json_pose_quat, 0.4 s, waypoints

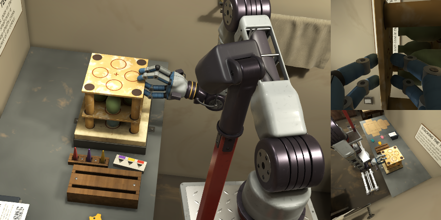R 733 297 994, 18 98 13, 1 13 -99, 14, tips 18 -16 146, 18 14 146, -18 14 146, -18 -16 146. Base. Camera -454 435 2054, 70 -13 -70, -10 -99 9
{"arm": {"position": [0.733, 0.297, 0.994], "rotation": [0.748, -0.657, 0.063, -0.063], "gripper": 0.014, "thumb": [0.018, -0.016, 0.146], "index": [0.018, 0.014, 0.146], "middle": [-0.018, 0.014, 0.146], "ring": [-0.018, -0.016, 0.146]}, "base": [0.000, 0.000, 0.000]}

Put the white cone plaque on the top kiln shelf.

{"arm": {"position": [0.727, 0.259, 0.999], "rotation": [0.748, -0.658, 0.060, -0.063], "gripper": 0.017, "thumb": [0.018, -0.017, 0.147], "index": [0.018, 0.016, 0.146], "middle": [-0.018, 0.015, 0.146], "ring": [-0.018, -0.017, 0.146]}}
